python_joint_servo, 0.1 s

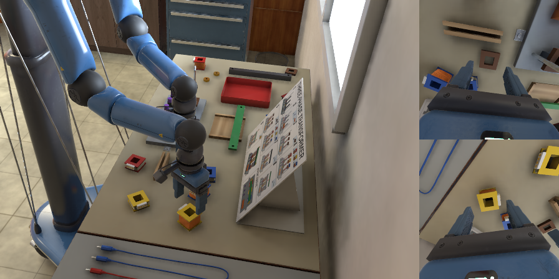R joints 19 12 79 0 -92 -75, 490 -357 868, 0 0 -100, -83 56 0, 74. L joints -44 20 65 0 -85 43, 418 -112 847, 0 0 -100, 3 100 0, 68. Torso joints 801. Base. Camera 648 -1117 1672, -12 79 -61, 98 17 4
right.servo_j([0.331, 0.216, 1.385, -0.003, -1.598, -1.302])
right.gripper.move(0.074)
left.servo_j([-0.769, 0.346, 1.132, 0.004, -1.480, 0.742])
left.gripper.move(0.068)
torso.move(0.801)
base.move(0.000, 0.000, 0.000)

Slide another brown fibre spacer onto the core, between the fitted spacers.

right.servo_j([0.329, 0.216, 1.385, -0.004, -1.597, -1.300])
left.servo_j([-0.768, 0.351, 1.107, 0.004, -1.460, 0.741])
